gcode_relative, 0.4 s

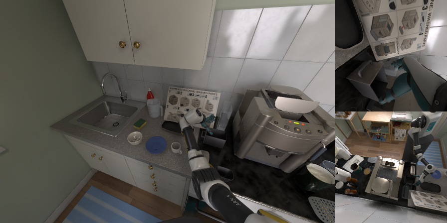R 551 -413 1040, -30 -62 -72, 90 -43 0, 96, tips 15 -11 123, 21 105 125, 4 105 125, -12 105 122, -28 103 103. Base. Camera 68 -37 1576, 79 -14 -59, -18 -98 -1

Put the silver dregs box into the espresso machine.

G91 G1 X1.8 Y-1.2 Z-3.4 A0.0 B0.0 C0.0 S95.9
